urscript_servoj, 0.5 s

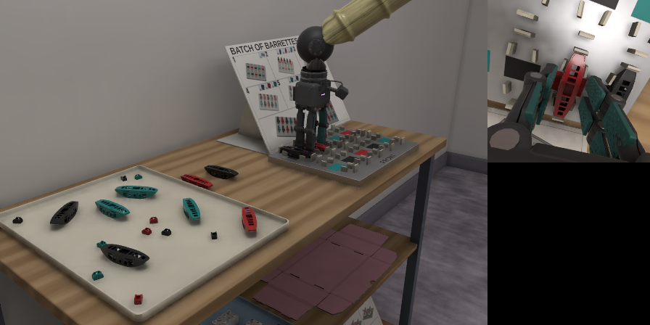R joints 135 58 19 108 -75 -56 36, 658 -482 48, 0 0 -100, 10 100 0, 40. Torso joints 597. Base. Camera 157 535 411, 53 -77 -35, -82 -57 -1
servoj([2.3613, 1.0152, 0.3282, 1.8835, -1.3145, -0.9703, 0.6351])
rq_move(163)
set_torso([0.597])
set_base([0.000, 0.000, 0.0000])

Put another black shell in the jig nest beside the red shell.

servoj([2.3923, 1.0226, 0.3433, 1.8955, -1.3061, -1.0101, 0.6402])
rq_move(164)
set_torso([0.598])
set_base([0.000, 0.000, 0.0002])
